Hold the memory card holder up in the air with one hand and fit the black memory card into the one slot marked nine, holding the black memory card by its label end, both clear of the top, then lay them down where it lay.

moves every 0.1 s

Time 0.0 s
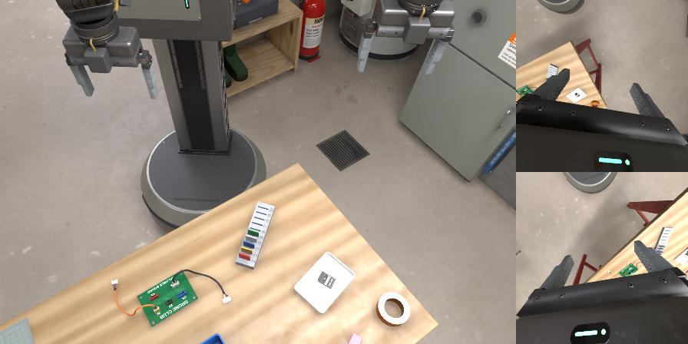C555 R434634387500600500600500495110e388542434 L560624393500600500600500495110e562550456

hold
hold
L503500502
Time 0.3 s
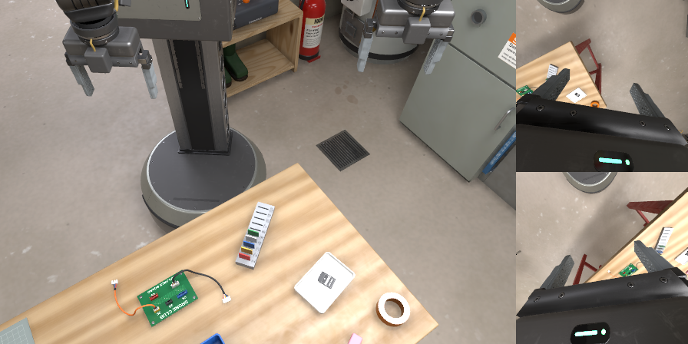C555 R434634387500600500600500495110e388542434 L560624393500600500600500495110e562550456

L507501504499502500500
L512502506498503501500
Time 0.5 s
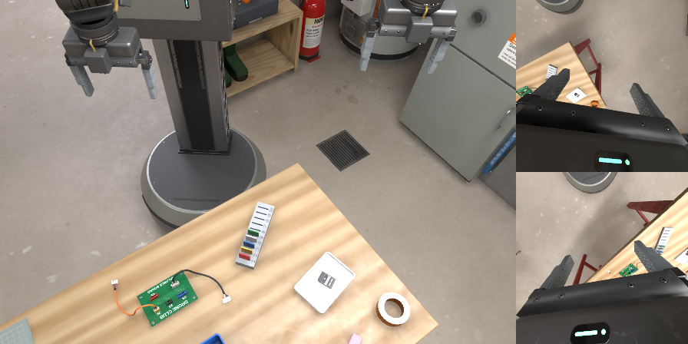C555 R434634387500600500600500495110e388542434 L561625394500600499600500493110e563551457

L516504509497504501500
L520506511496505501500
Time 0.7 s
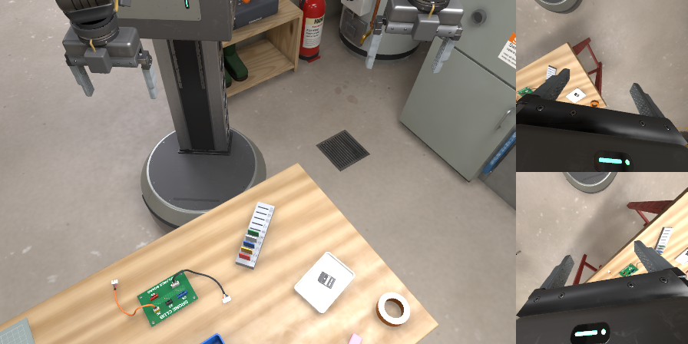C555 R434634387500600500600500495110e388542434 L565626396499600497600501490110e566552460

L523509513496507501500
L525512515496508501500
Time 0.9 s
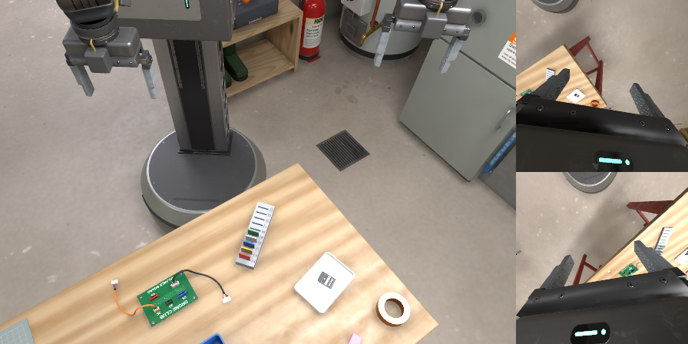C555 R434634387500600500600500495110e388542434 L570628398498600494599502485110e570555465

L525516516495509501500
L524521516495511502500
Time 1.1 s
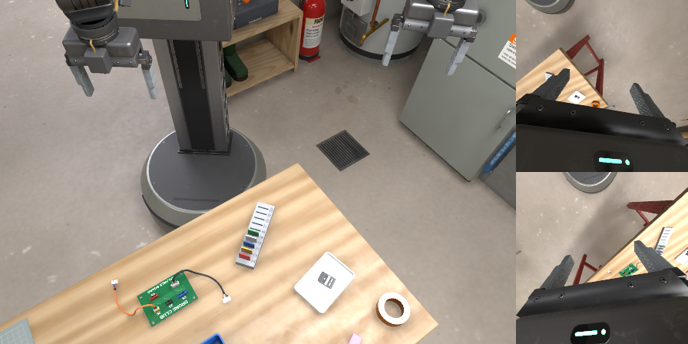C555 R434634387500600500600500495110e388542434 L575631402496599490598502478110e574559470

L522526516495513502500
L519532515494516502500
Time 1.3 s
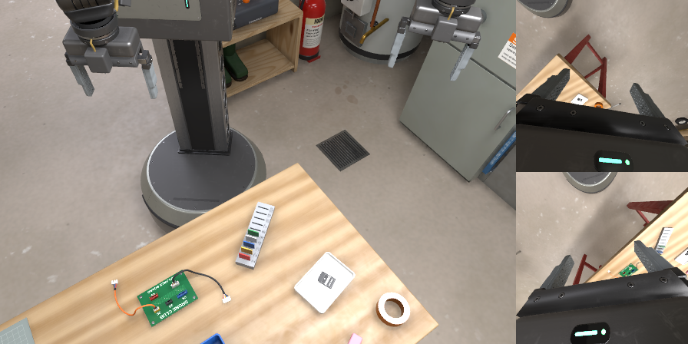C555 R434634387500600500600500495110e388542434 L580637405493599487595503468110e580565475

L514536512493518502500
L508541509493520502500
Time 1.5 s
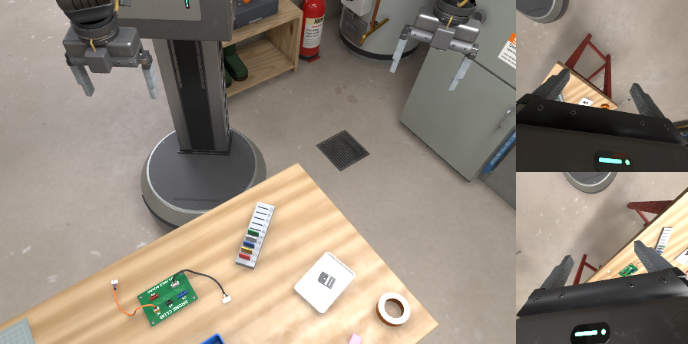C555 R434634387500600500600500495110e388542434 L582645407489598483590502456110e585573480

L501544504493522502500e522546512
L493546498492525501500e520549505
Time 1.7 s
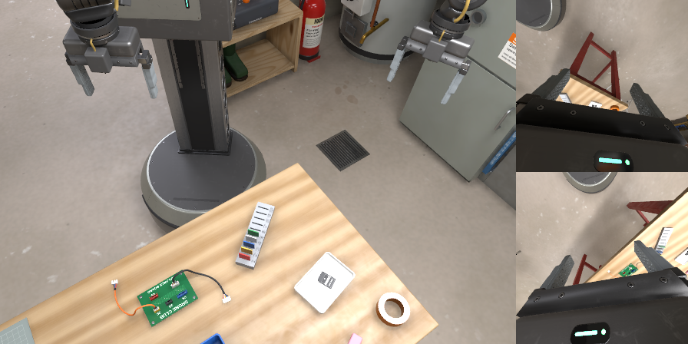C555 R434634387500600500600500495110e388542434 L582654408484597480581501441110e589582483

L485546491491528500500e518552499
L476545486490531499500e515554492
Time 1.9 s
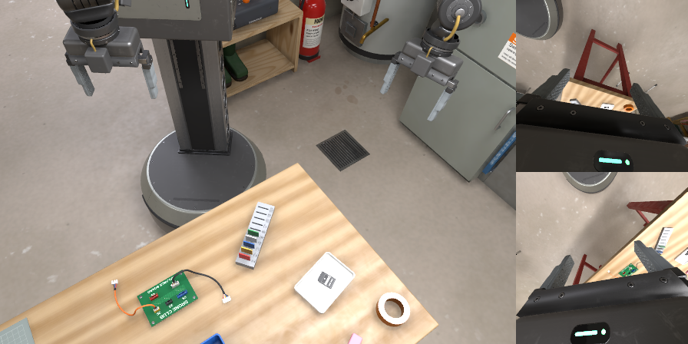C555 R434634387500600500600500495110e388542434 L580661406481596478571498430110e593593483

L468542480490533498500e512553483
L461538475489535497500e508548476
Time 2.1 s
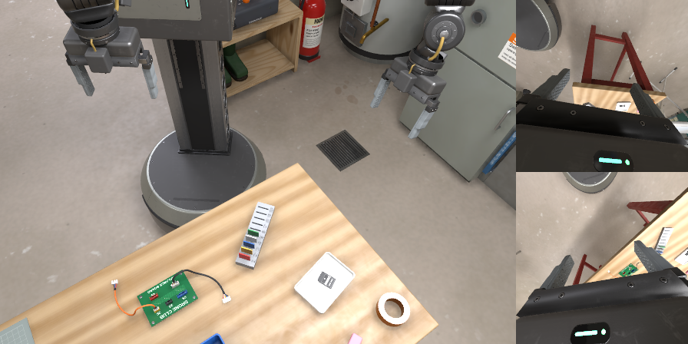C555 R434634387500600500600500495110e388542434 L572672401476594475547489413110e596604480

L455532471487537496500e503542469
L450525468486538494500
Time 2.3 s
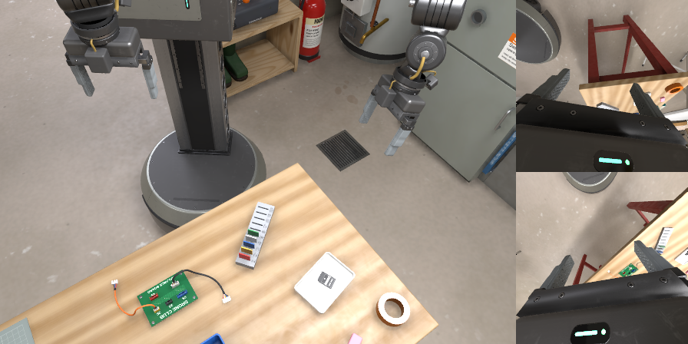C555 R434634387500600500600500495110e388542434 L565678397472593474529482406110e597613474

Re501500500 L447518467485539492500e496532459
L445512467484539490500e493525456
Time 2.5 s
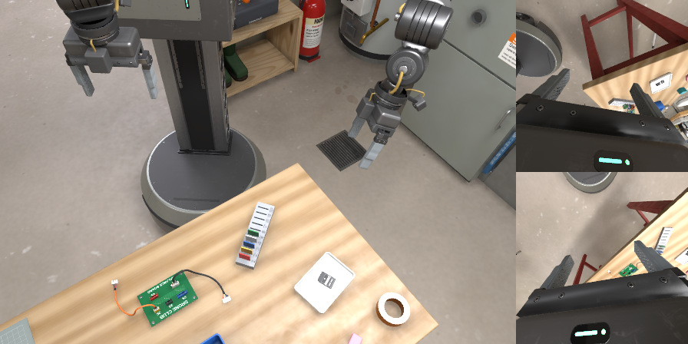C555 R434634387500600500600500495110e388542434 L552682389470591472495469405110e596620466

L443505466482541488500e490515452
L443501468483541487500e486510451
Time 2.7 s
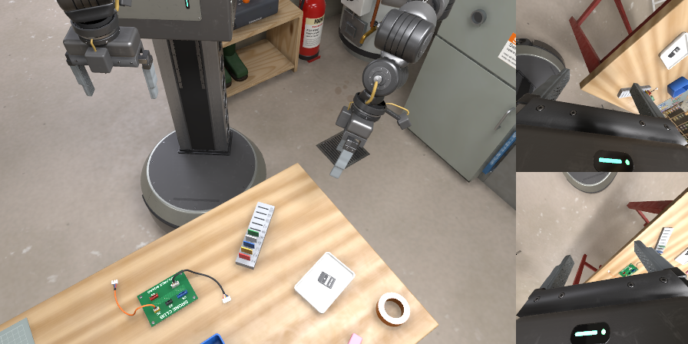C555 R434634387500600500600500495110e388542434 L540683381469590470464460416110e594624456

L447496471483539486500e484503453
L451493475483537485500e482495454
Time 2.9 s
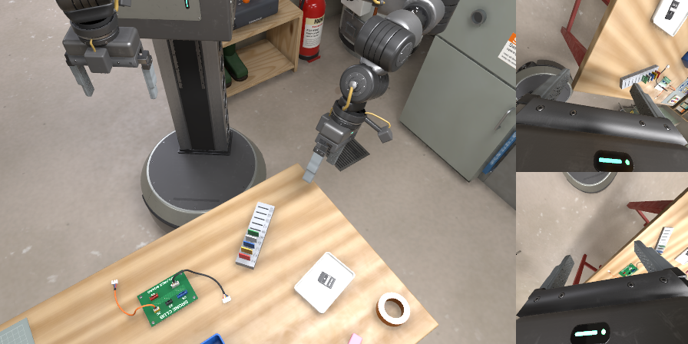C555 R434634387500600500600500495110e388542434 L529682375470590468439456434110e590625446

L455491479484536484500e481491458
L460489482485534483500e480485460
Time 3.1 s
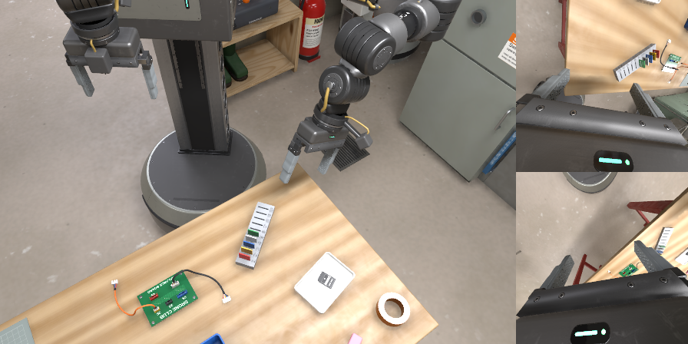C555 R434634387500600500600500495110e388542434 L520680371472589465420458457110e586623437

Re500500500 L464488484485532483500e479482464
L469487485486529483500e480479469
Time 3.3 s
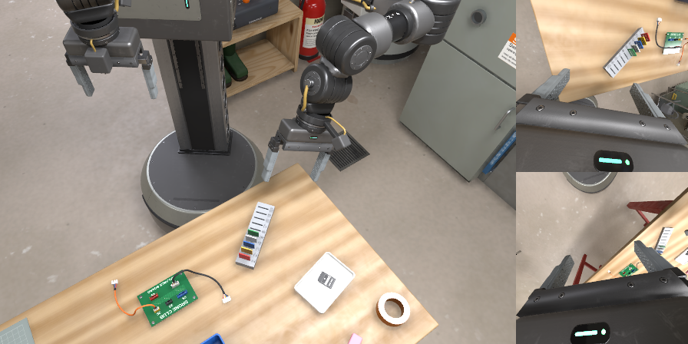C555 R434634387500600500600500495110e388542434 L513678368475589462408466481110e582619429

L474488488487526484500e482479475
L479488490488523484500e482478478
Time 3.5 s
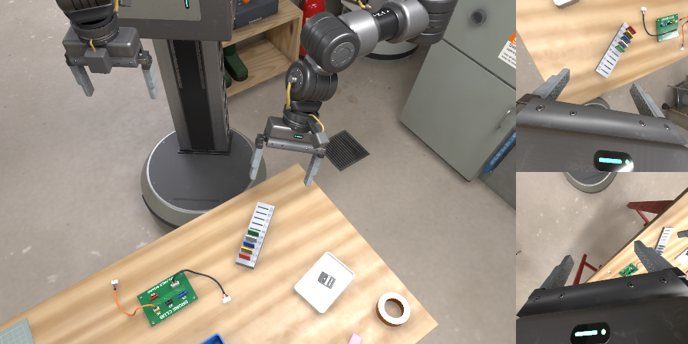C555 R434634387500600500600500495110e388542434 L508676366478588458403476501110e578615424

L484489492490520485500e484479482
L487490493492517487500e485481485
